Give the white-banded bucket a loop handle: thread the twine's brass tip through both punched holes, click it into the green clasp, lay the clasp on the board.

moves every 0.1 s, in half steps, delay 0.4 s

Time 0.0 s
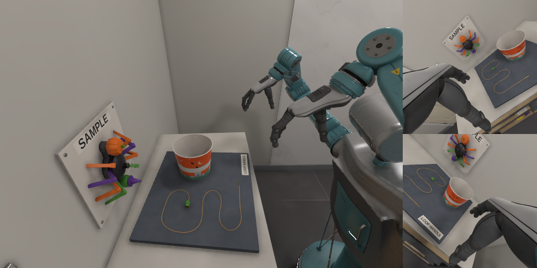C533 R558600453500600500400500502096t515488623i521606624m504606625e616599494 L556573352500600500600500498096t515512623i521394624m504394625e598570297

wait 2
R500502500 L500502500
Re504496504 Le500494494
Re508492504 Le500490492
R500500500e510488505 L500500500e499488490
Re510490505 Le499488488
R498502500e512486507 Le501484486
Re514484507 L498502500e501482484
Re514482507 L500502500e501480484
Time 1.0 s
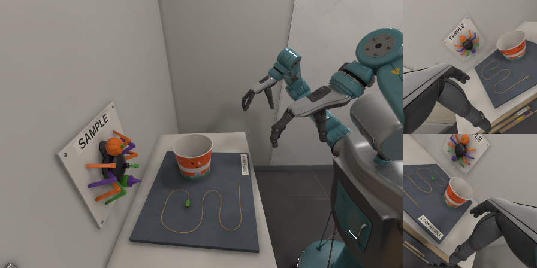C533 R558600452500600500400500502096t515488623i521606624m504606625e617598495 L556573353500600500600500498096t515512623i521394624m504394625e598569296

Re516480507 Le503478484
Re518478507 Le503476484
R500502500e518476507 Le503474484
Re518476507 Le503474484
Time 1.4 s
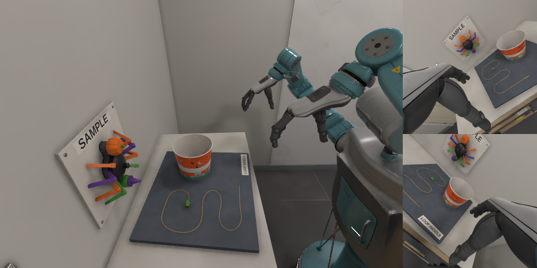C533 R558600452500600500400500502096t515488623i521606624m504606625e619596496 L556574352500600500600500498096t515512623i521394624m504394625e598566294

Re516476507 Le503474486
Re516474507 Le503474486
Re518472507 Le503474486
Re518472505 Le503474488
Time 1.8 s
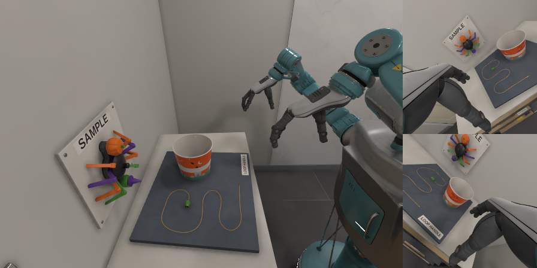C533 R558600452500600500400500502096t515488623i521606624m504606625e623591498 L556574352500600500600500498096t515512623i521394624m504394625e599561291

Re514474505 Le503474488
Re514472505 Le503472488
Re516468505 Le505470488
Re516468503 Le505470490
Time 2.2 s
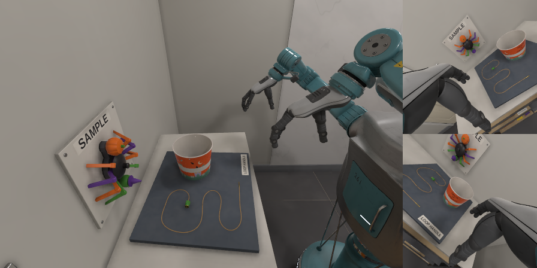C533 R558600452500600500400500502096t515488623i521606624m504606625e627585499 L556574352500600500600500498096t515512623i521394624m504394625e599555288

Re514470503 L500500500e503472490
Re514468503 Le504472492
R500500500e514468503 Le504472492
Re512470503 Le504474492
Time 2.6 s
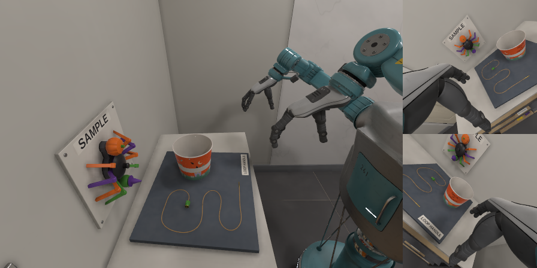C533 R558600452500600500400500502096t515488623i521606624m504606625e630579500 L556574353500600500600500498096t515512623i521394624m504394625e600549285

R500498500e510474501 L500498500e502476494
Re508478502 Le502482496
Re506482502 Le502484496
R500498500
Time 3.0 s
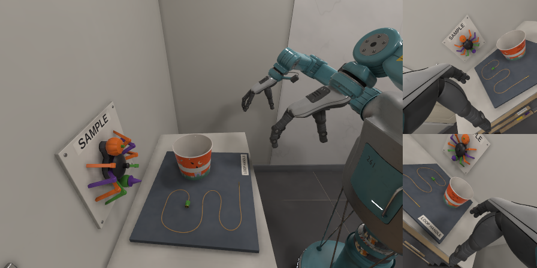C533 R558600452500600500400500502096t515488623i521606624m504606625e633573501 L556574352500600500600500498096t515512623i521394624m504394625e601543283

Re504488500 L502498500e502490498
Le500494498
R500496500 L500496500
hold
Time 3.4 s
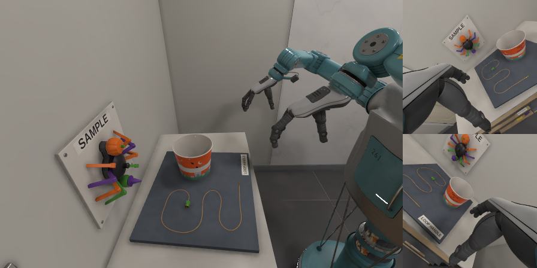C533 R558600452500600500400500502096t515488623i521606624m504606625e634568501 L556574352500600500600500498096t515512623i521394624m504394625e601539282

hold
hold
hold
hold
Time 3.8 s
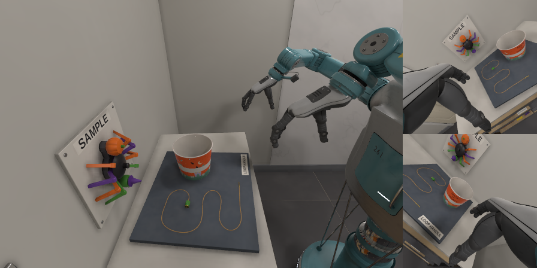C533 R558600452500600500400500502096t515488623i521606624m504606625e635566501 L556574352500600500600500498096t515512623i521394624m504394625e601538282

B504495498
B512487495
B522477492
B530467489
B536460487
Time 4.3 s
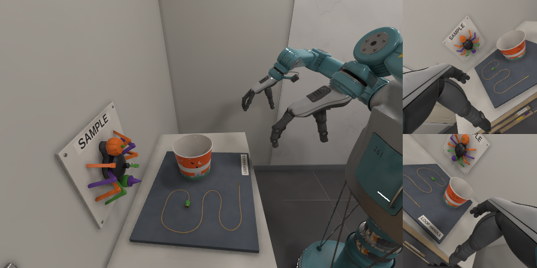C533 R558600452500600500400500502096t515488623i521606624m504606625e635566501 L556573352500600500600500498096t515512623i521394624m504394625e601538282

B540456485
B541455484
B540456485
B537459486
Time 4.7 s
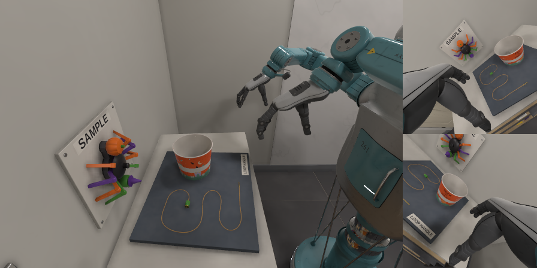C533 R552599464500600500400500505096t515488623i521606624m504606625e630566511 L548573364500600500600500496096t515512623i521394624m504394625e591538293

B532464488
B525472490
B517482494
B508492497
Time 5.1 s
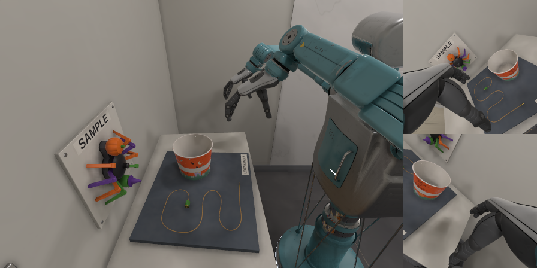C533 R539600490500600500400500509096t515488623i521606624m504606625e619566533 L530574390500600500600500491096t515512623i521394624m504394625e571538317

hold
hold
hold
hold
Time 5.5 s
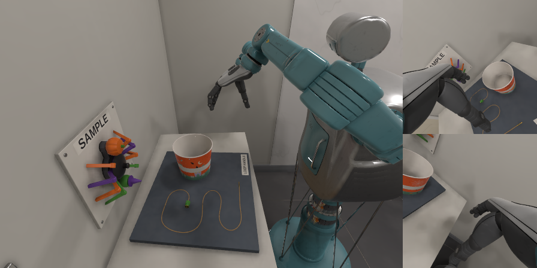C533 R531600508500600500401500512096t515488623i521606624m504606625e613566548 L520574408500600500599500488096t515512623i521394624m504394625e558538333

hold
hold
hold
hold
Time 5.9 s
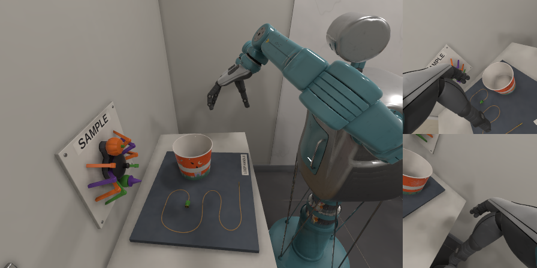C533 R531599507500600500401500512096t515488623i521606624m504606625e613566548 L520573408500600500599500488096t515512623i521394624m504394625e558538333

Li499500500m500513500
Li497500500m500539491
Li495500500m501556468
Li495500500m502546454
Lm502523460
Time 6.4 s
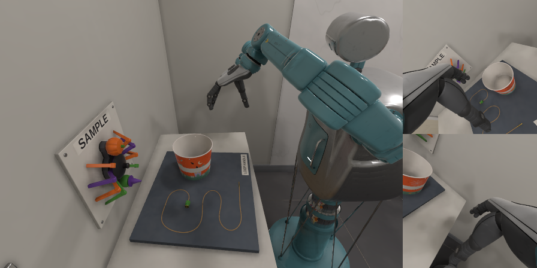C533 R531600507500600500401500512096t515488623i521606624m504606625e613566548 L520573408500600500599500488096t515512623i521394624m504394625e558538334

hold
hold
hold
hold
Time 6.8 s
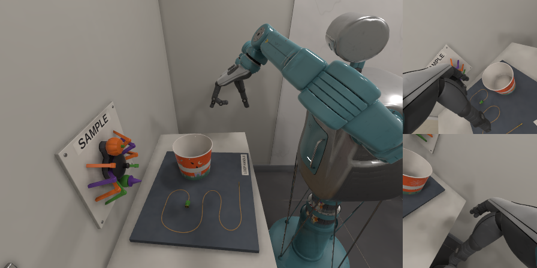C533 R531599507500600500401500512096t515488623i521606624m504606625e613566548 L520573408500600500599500488074t515512623i517395624m505451596e558538334

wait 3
Rm500499500
Ri498500500m500485500
Ri496500500m500453485
Ri495500500m501445465
Rm502458453
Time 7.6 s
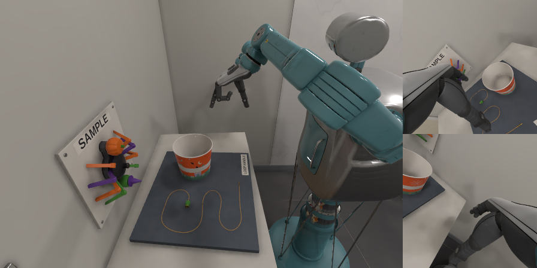C533 R531599507500600500401500512096t515488623i521606624m504606625e613566548 L520573408500600500599500488071t515512623i515395624m506457575e558538334

Ri498500500m502482464
hold
hold
hold
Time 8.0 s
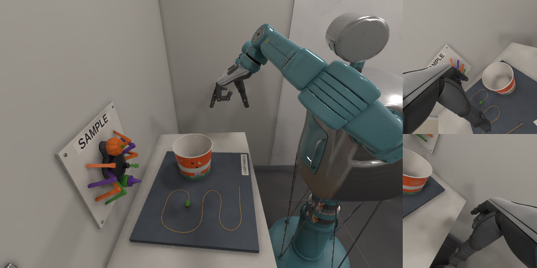C533 R531600507500600500401500512077t515488623i517605624m505553601e613566548 L520573408500600500599500488071t515512623i515395624m506457575e558538334

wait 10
R489508483t500502501i500498501 L504524498t500498501i500508502
R474518462498500500500t500507501i500493501 L506550496t500493502i500513502
R456528437t500512501i500489501 L508580492t500488501i500516497
R445534419498500498500t500513501i500488500 L509600489t500488501i500512494
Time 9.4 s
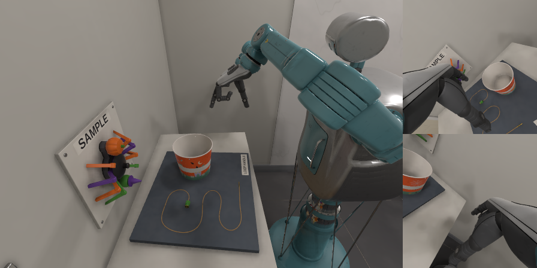C533 R531599507500600500401500512072t515488623i516605624m506543575e613566548 L520573408500600500599500488071t515512623i515395624m506457575e558538334

R441538411496500498500t500510501i499487492 L513612489t500490500i500511487e483540483
R440540409t500505499i500487485 L515614491t500495499i501511485e483540487
R443540411496500500500t500501497i501488484e416488443 L515612491t500498497i501510489e481544491
R441538411t500504493i501490490e420492437 L513612491t500495492i501509495e480546493
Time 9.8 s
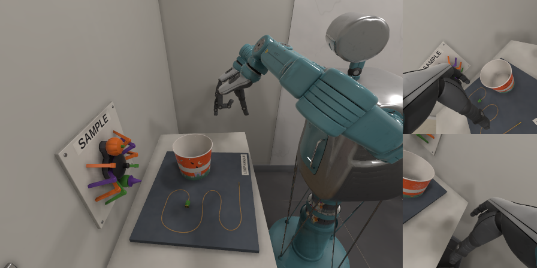C533 R526603500500600499401500512063t515493624i516598625m506543575e606564545 L521583407500600500599500488059t515506625i515408625m506457575e556542331

R441538411496502500500t500509486i501490496e422498431 L513612489t500489484i501509499
R441538411t500511484i501490499 L513614489t500489484i501512500
R441538411496500502500t501511488i502488500 L513614491t501490489i501505500
R441540411496500502500t501510494i501490500 L513612491t501491495i501505500
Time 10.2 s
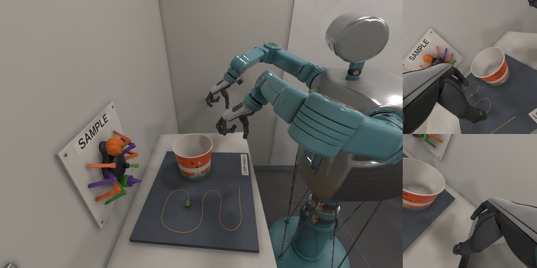C533 R514611481502600497401502512043t515504625i516579611m506543575e587561535 L524606405500600500599500488041t515496624i516424609m506457575e552551329

R441538411496500500500t501510498i500495500 L513612489t501490499e484566507
R441536411496500500500t501511499i500497500 L513608489t501490500i500503500e487564509
R441536413 L511592491t501491500e491558509
R445538419498500500500t501508500 L510572493t500499498i500505498m500500499e494550504
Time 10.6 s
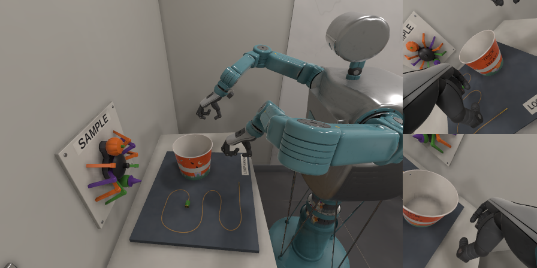C533 R503618465502600495401503513027t516515610i517569608m506543575e571562519 L526627403500600500599500488023t516484609i517434608m506457575e547562329

R456524439t500500499i501495498m500500499 L504538498t500502500i500501500e498526500
R474516462498500502500t500498500i500499500m500501500 Lt500499500i500499500e498508502
R487506485t500502500 L500500500
R496504496 Li500501500
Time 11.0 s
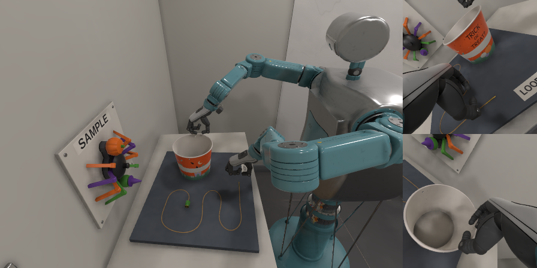C533 R489627444503600492401504513009t517528607i518561608m506543574e560568500 L529653401500600500599500488009t517471607i518438608m506457575e544576331

Ri500500499 L500500500t501494497i501507497m500500498
Rt501506497i501493497m500500498 Lt501499500i500499500m500500501
Rt500501500i500501500m500499500 Li499498501
L500506500t500501501
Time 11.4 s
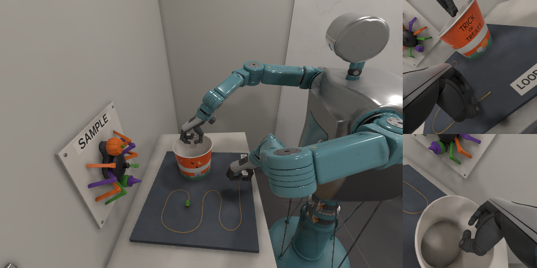C533 R483631434503600491401504513007t517530606i518559608m506544574e556572488 L530658401500600500599500488007t517470607i518438608m506457574e544579331

Rm500500501 L500518500i500499501
L500530500
L498540502
L498542502
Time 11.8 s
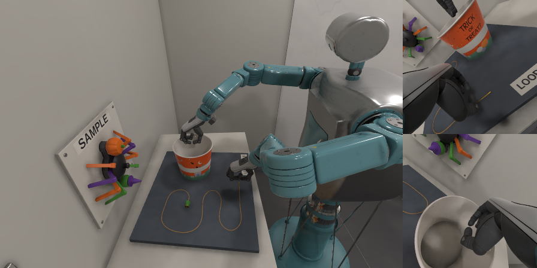C533 R482631434502600491401503513000t518536605i519556606m506544573e556573488 L530658401500600500599500488004t518467606i518439607m506457574e544579331

L500536500
L500522500e498510506
L500512500
hold
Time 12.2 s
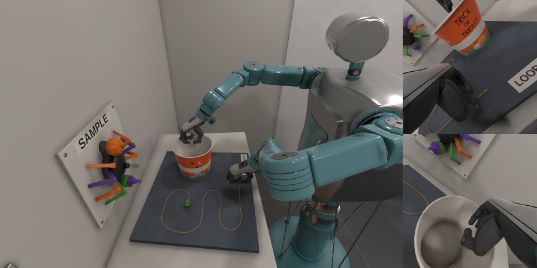C533 R482631434502600491401503513003t517534607i518560608m506544574e556572489 L530663401500600500599500488005t518468606i518438608m506457575e544583332

hold
Lt500498500i500502500
Lt499495500i500505500
hold
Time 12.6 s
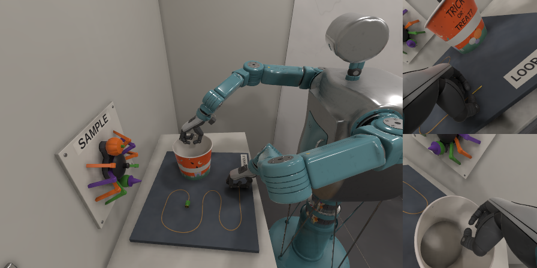C533 R482631434502600491401503513003t517534607i518560608m506544574e556573489 L530668401500600500599500488004t518468606i518439608m506457575e544586334

Lt500497500i501504500
Li500504500
Lt500499500i500504500
Lt500498500i500504500
Lt500498500i500504500
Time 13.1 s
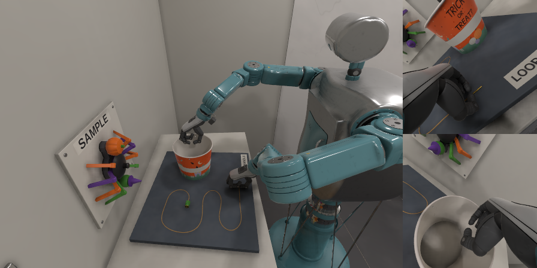C533 R482631434502600491401503513003t517534607i518560608m506544574e556573489 L529668401500600500599500488000t517464606i518443607m506457575e544587334

Lt500496500
Lt500500499i500500501
Lt500498498i500502499m500500498
Lt501497498i501503498m500500497
